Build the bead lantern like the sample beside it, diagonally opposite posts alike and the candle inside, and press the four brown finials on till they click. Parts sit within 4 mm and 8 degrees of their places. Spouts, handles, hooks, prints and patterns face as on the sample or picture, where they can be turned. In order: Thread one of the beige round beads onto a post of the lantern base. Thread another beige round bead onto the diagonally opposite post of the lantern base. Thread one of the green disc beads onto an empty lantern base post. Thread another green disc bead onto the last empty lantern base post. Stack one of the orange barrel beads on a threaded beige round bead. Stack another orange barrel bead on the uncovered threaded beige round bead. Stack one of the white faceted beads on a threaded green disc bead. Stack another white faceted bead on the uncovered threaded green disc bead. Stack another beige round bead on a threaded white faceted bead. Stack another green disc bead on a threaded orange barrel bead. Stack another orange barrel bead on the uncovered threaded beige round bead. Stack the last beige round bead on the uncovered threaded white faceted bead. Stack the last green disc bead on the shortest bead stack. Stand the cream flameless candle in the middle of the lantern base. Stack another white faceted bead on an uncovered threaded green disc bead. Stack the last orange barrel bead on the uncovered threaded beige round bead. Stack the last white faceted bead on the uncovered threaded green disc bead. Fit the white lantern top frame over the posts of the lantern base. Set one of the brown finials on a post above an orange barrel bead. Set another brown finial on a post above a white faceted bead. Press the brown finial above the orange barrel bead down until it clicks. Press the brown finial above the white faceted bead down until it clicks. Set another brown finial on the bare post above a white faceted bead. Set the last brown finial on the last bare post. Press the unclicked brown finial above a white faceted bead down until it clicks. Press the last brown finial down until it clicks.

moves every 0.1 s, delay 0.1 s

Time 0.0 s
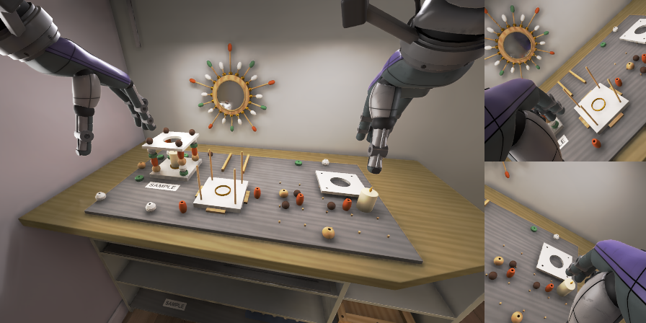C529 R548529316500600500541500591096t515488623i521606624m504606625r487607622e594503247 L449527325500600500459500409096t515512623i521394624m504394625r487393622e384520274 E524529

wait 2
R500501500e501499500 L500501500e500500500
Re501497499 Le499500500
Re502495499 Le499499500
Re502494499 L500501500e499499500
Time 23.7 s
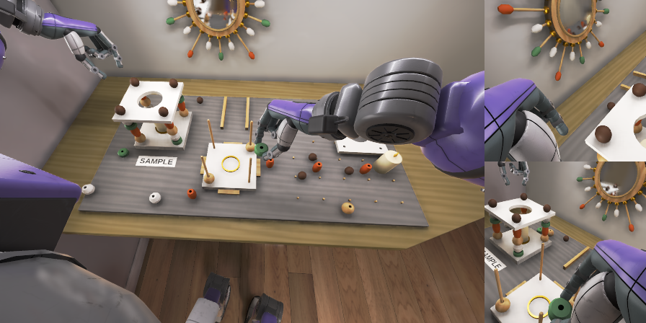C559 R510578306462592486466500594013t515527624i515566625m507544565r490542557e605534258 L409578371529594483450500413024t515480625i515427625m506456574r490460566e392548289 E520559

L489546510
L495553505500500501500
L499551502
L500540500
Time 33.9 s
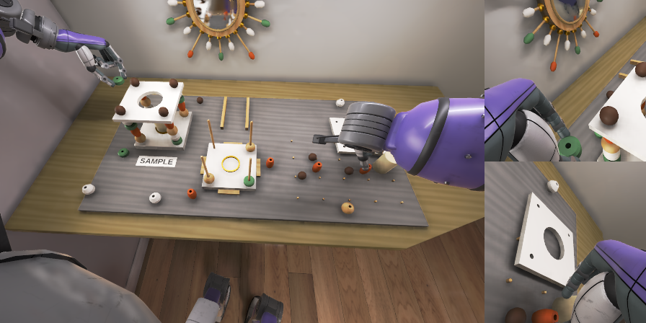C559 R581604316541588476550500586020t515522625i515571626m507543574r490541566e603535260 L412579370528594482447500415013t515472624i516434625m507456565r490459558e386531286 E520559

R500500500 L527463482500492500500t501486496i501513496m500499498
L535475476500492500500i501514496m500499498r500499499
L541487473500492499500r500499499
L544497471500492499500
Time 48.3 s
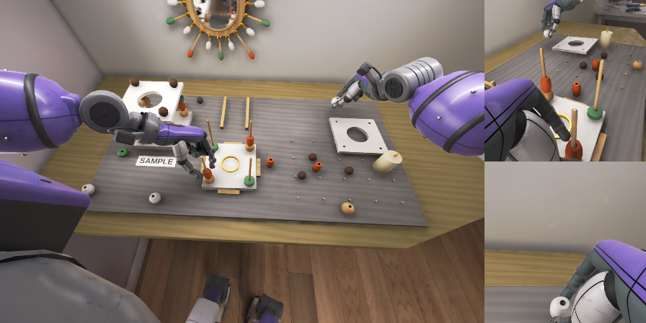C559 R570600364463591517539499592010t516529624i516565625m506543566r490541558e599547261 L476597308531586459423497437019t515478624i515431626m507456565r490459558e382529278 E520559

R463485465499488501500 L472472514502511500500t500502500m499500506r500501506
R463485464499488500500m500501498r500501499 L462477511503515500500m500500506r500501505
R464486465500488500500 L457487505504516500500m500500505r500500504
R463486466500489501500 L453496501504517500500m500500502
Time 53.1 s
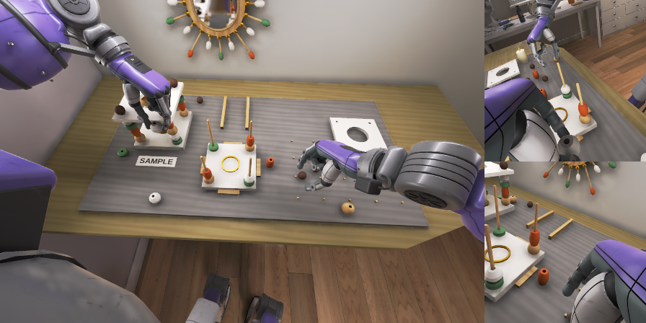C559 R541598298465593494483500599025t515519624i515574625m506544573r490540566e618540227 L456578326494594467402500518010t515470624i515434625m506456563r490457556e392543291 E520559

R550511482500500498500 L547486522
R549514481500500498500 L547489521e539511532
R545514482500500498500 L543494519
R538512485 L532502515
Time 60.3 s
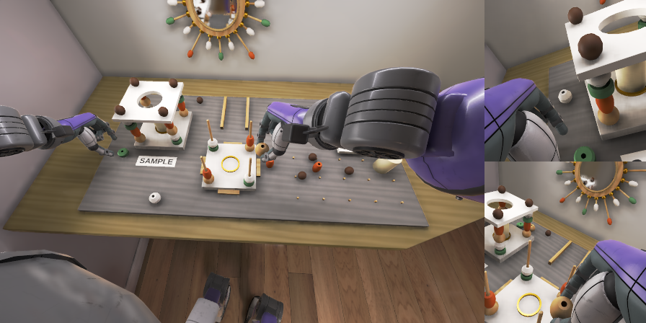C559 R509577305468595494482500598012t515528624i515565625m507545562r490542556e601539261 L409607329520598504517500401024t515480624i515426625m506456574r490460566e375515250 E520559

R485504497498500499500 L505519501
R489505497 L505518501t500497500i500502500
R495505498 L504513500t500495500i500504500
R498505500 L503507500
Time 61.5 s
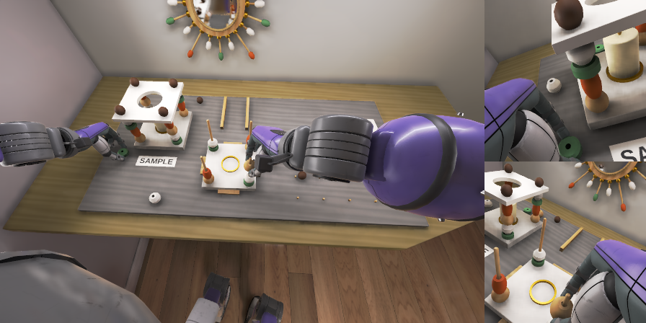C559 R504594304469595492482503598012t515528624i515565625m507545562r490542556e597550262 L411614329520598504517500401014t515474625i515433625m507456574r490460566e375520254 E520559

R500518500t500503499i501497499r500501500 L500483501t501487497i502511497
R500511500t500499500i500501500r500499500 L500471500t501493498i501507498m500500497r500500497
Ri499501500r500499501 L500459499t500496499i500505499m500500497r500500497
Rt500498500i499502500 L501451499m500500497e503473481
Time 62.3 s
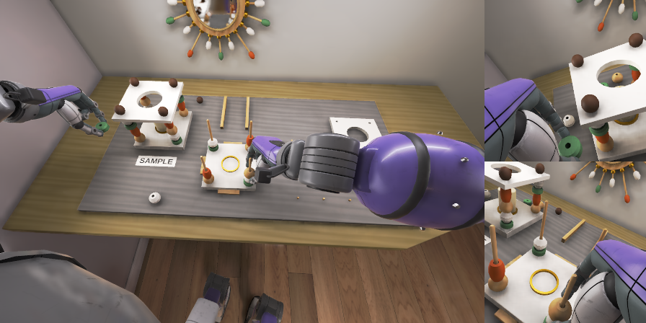C559 R506598304468595492482502598018t515524624i515569625m507545563r490542557e598550260 L416582328520598503512500401013t515473624i515434625m507456567r490459558e377501242 E520559

R527497514500501503500i500502500m500499509r500499505 L525474494500517499500t501489497i501511497m500500497r500499498
R532504522500501505500t500499500m500499507r500499506 L523483495500518500500t501487497i502512497
R532512527500500505500m500500505r500499505 L523488495500518500500t501489497i502510497m500499498
R527517527501500504500 L524491494500518499500t501491498i502509498r500499499e501498504
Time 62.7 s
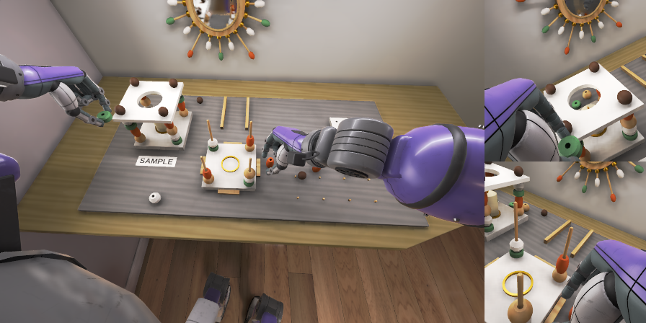C559 R518599312463593492483501598019t515523624i515571625m507543572r490541564e605547253 L426573325520598498487500401012t515472624i515434625m507456564r490458557e380493243 E520559

R521517522501500503500 L525494493500519499500t500495499i500505499
R514513515500500502500m500500501 L526495494500520499500m500500501r500500501
R508506509 L526496494500519500500
R502502503 L525498494500518500500m500500502
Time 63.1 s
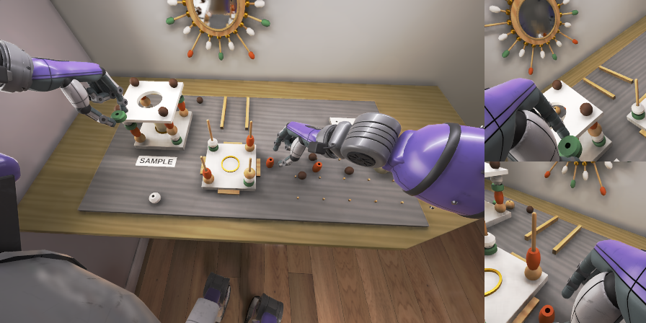C559 R524604319460591492482501598019t515523624i515571625m507543573r490540566e606547252 L437570322519598492460501408013t515473624i515433625m507455564r490457557e379496246 E520559

L526500493499519500500
L526500493500519500500
L526500494500518500500
Rm499500501 L526500494500518500500
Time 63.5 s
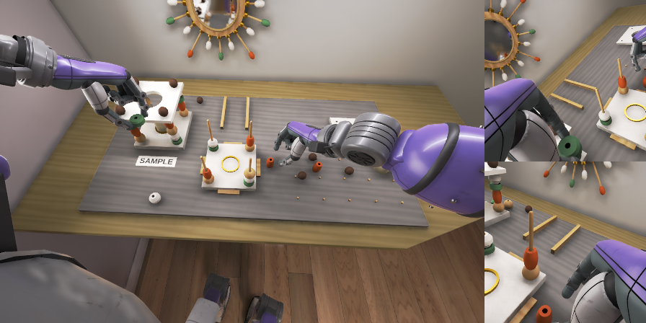C559 R524604319460592493483500598019t515523624i515571625m507543573r490540566e606548252 L448570319516598487436500423013t515473624i515433625m507455565r490458557e377503253 E520559

L526501494500518500500
L526501493500519499500
L525502493499518499500
L525502494500518500500
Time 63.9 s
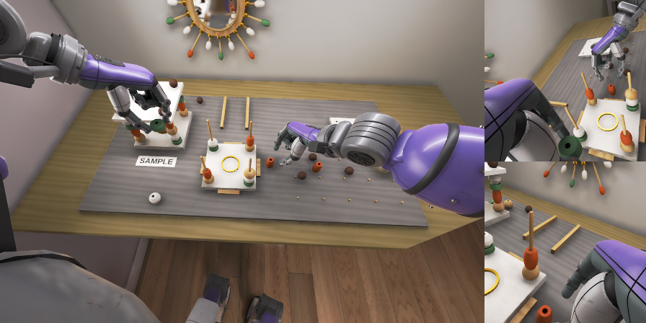C559 R524604319460592493483500598019t515523624i515571625m506543574r490540566e606548252 L459571316512598483418500443014t515473624i515433625m507455565r490458557e377511263 E520559

L526503494500518500500
L526504493500518500500
L528505493500518500500
L527507493500517500500
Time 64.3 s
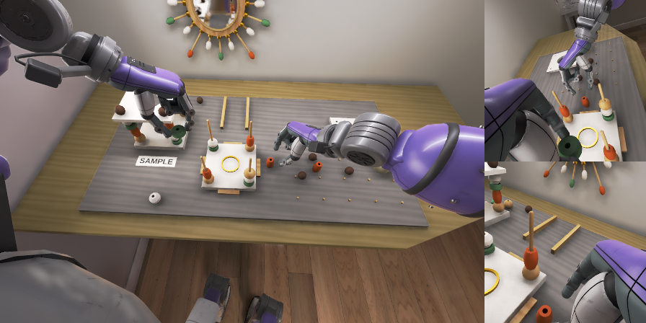C559 R524604319460592493483500598019t515523624i515571625m506543574r490540566e606548252 L470572313507598481406500467014t515473624i515433625m507455565r490458557e381522277 E520559

L523512494500514500500
L516515496500510500500
L508510498500505500500
L502504499
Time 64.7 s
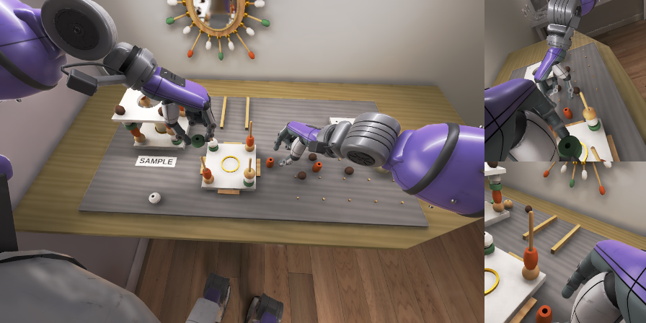C559 R524604319460592493483500598019t515523624i515571625m506543574r490540566e606548252 L477577311504598480402500483014t515473624i515433625m507455565r490458557e386531285 E520559

hold
hold
R496507500 L501501493500500499500
R492514499 L501503486501500498500
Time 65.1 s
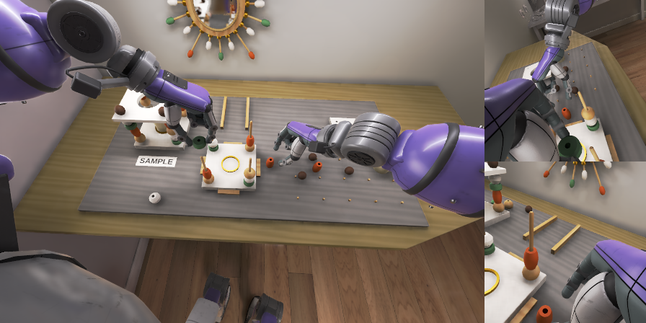C559 R524605319460592493483500598019t515523624i515571625m506543574r490540566e605548252 L477577310504598480402501483013t515473624i515433625m507455565r490458557e385530284 E520559

R490517498 L500504485
R490516498t500502500i500498500 L500504489501500499500
R493512499t500504500i500496500 L500504495
R496507500 L500504498500500499500
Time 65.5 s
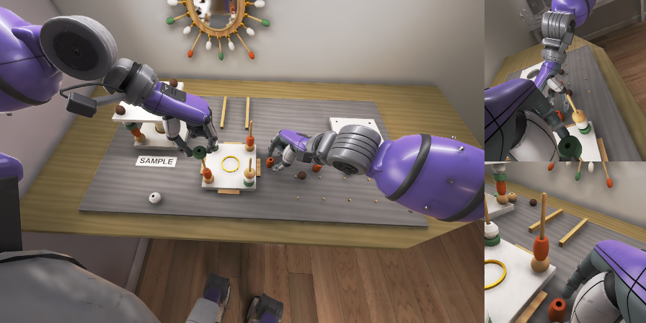C559 R520612319460591493483500598017t515524624i515570625m506543574r490540566e602553253 L477579305506598482402503483013t515473624i515433625m507455565r490458557e383528281 E520559

Rt500504500i500496500 L500505499
Rt500503500i500496500 L500508500
R500500499t500503500i500496500 L500513501
Rt500503500i500496500 L500519500
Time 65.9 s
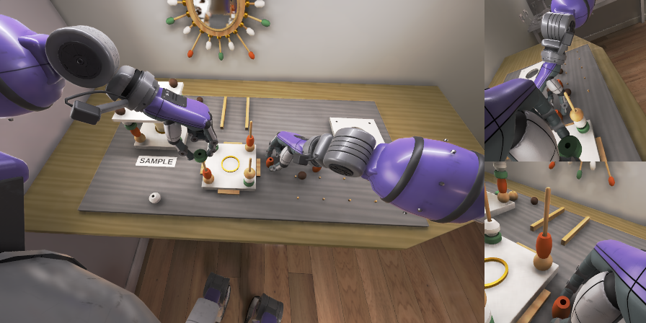C559 R519613319460591493483500598011t515529624i516565625m506543574r490540566e602554253 L477583305506598481402503483013t515473624i515433625m507455565r490458557e383529281 E520559

R500500500t500503500i500496500 L500525500
Rt500503500i500496500 L500529500t500497499i501505499
R500497501i500497499 L500523500t500499500i500502500
R500494500t501508498i501492498m500500498r500500498 L500514500t500501500i500499500
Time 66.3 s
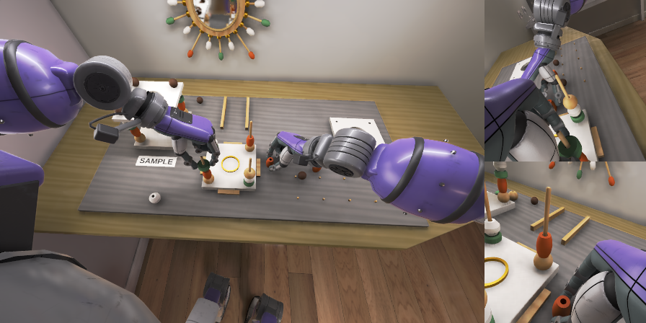C559 R519612319460591493483500598009t515530625i516563626m506543574r490540566e602554253 L477593305506598481402503483014t515473624i515433625m507455565r490458557e384533282 E520559

R499486498t501513496i502487496m501500497r500500497 L500506500t500501500i500498500
R497477495t501513496i502488496 Lt500502500i500498500
R494467491t501515496i502486496m500500497r500500497 L500498500t500502500i500497500
R491460487t501514496m500500497r500500497e506482502 L499494501t500505500i500496500m500500501r500501501
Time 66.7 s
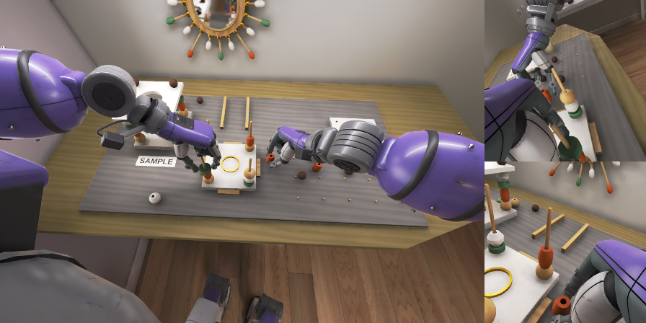C559 R518603317460591493483500598007t515531624i516562625m507543571r490540563e604550253 L477595305506598481402503483017t515475624i515431625m507455565r490458557e384533282 E520559

R489459484m500500497e505481504 L498484503i500496500m500501505r500502505
R488459482500500500500i502486495m500500497r500500497e503482505 L498473506m500501507r500502506
R487459482e502482506 L497460510m500501507r500501506
R488462484m500500497r500501497e500482507 L495453514r500500504
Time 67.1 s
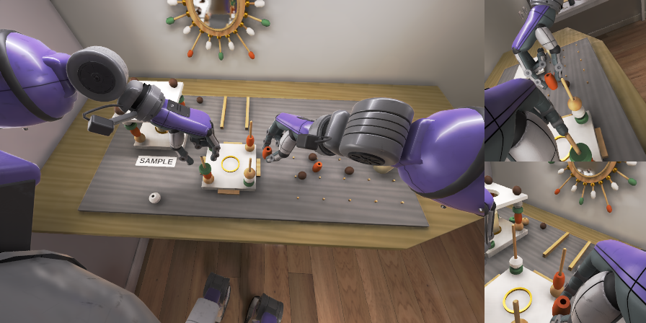C559 R513585310460592493483500599007t515531624i516562625m507543568r490540559e605542255 L477584308506598481402503483023t515479624i515427625m507456572r490460563e384530282 E520559

R490470486e500485506 L492454521
R494481490m500500497e500490504 L489462528m499500501
R497490495r500501499 L485470537499499500500r500500501
L482478544499498500500
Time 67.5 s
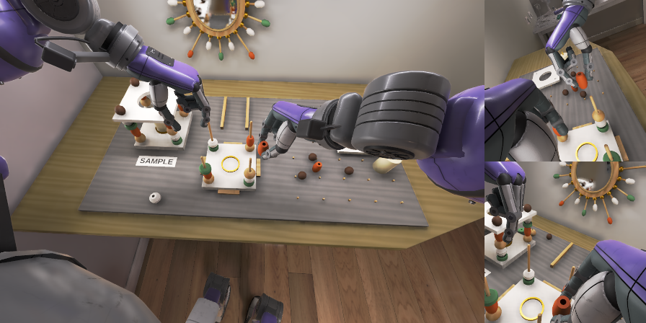C559 R510576305460592493483500599007t515531624i516562625m507543564r490541557e605538257 L472567319507598481402503482023t515479624i515427625m506457574r490460565e385529284 E520559

Rm500501498r499501499 L479487549498495501500m500500501
R500500501 L478496551497491501500
L478503551495488501500e513508517
L478507550495487502500e515507519
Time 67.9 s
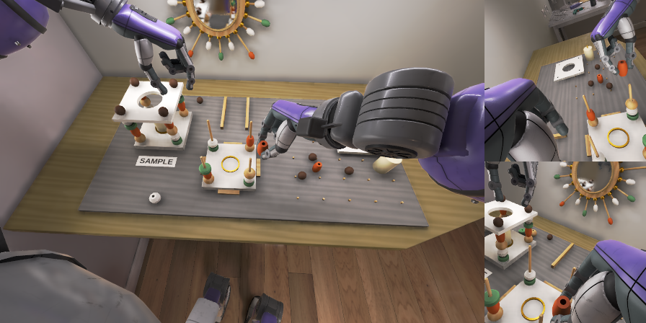C559 R510576305460592493483500599007t515531624i516562625m507544563r489542556e605537257 L463564340509597477404502471023t515479624i515426625m506457574r490460566e390533291 E520559

L478510551495487502500e517508520
R500500500 L479512549495486502500
L478515550495486502500
L479519549495486502500
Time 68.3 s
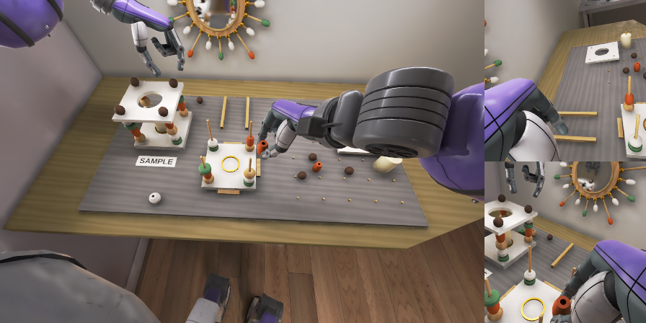C559 R510576305460592493483500599007t515531624i516562625m507544562r489542556e605537257 L452569364513594470413496451023t515479624i515426625m506457574r490460566e398536300 E520559

L480526546494486502500
L482532541495486503500
L485540534495486503500
L488547527495486503500
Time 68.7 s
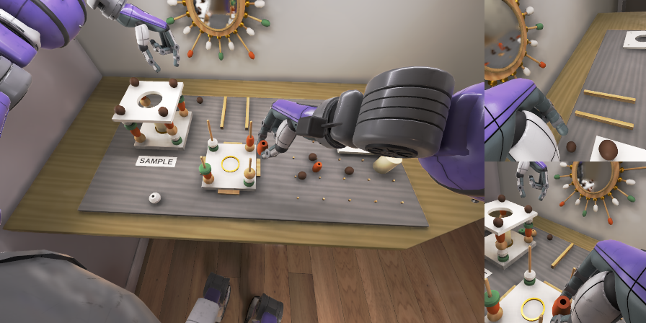C559 R510576305460592493483500599007t515531624i516562625m507544562r489542556e605537257 L446581378517592465423490437023t515479624i515426625m506457574r490460566e411539310 E520559

L492552518495487503500
L495553511496488502500
L497545505498491502500
L498532502499495502500
